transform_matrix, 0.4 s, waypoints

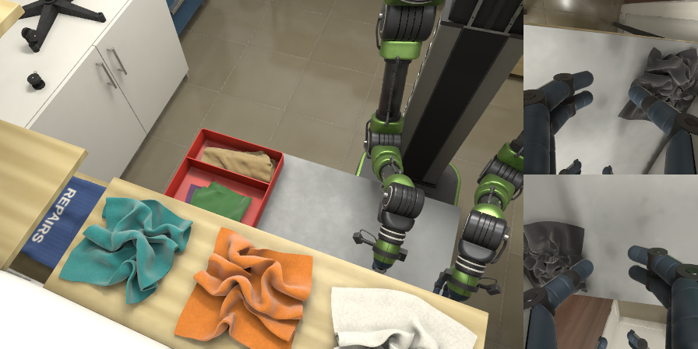R 650 -103 128, 28 4 -96, -96 7 -28, 36, tips 0 -27 146, 12 26 147, -12 26 147. L 664 60 127, 28 -5 -96, 96 2 28, 36, tips 0 27 145, 12 -26 147, -12 -26 147. Base. Camera 977 -218 1183, -42 -23 -88, -36 93 -8
right matrix: -0.053 -0.958 0.282 0.650 -0.997 0.068 0.043 -0.103 -0.061 -0.279 -0.958 0.128; gripper: 0.036; thumb: 0.000 -0.027 0.146; index: 0.012 0.026 0.147; middle: -0.012 0.026 0.147
left matrix: -0.004 0.959 0.284 0.664 0.998 0.021 -0.054 0.060 -0.058 0.283 -0.957 0.127; gripper: 0.036; thumb: 0.000 0.027 0.145; index: 0.012 -0.026 0.147; middle: -0.012 -0.026 0.147
base: 0.000 0.000 0.000

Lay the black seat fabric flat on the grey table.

right matrix: -0.045 -0.934 0.353 0.699 -0.998 0.059 0.029 -0.100 -0.048 -0.351 -0.935 0.095
left matrix: 0.007 0.937 0.349 0.725 0.999 0.009 -0.044 0.064 -0.045 0.349 -0.936 0.095; thumb: 0.000 0.028 0.146
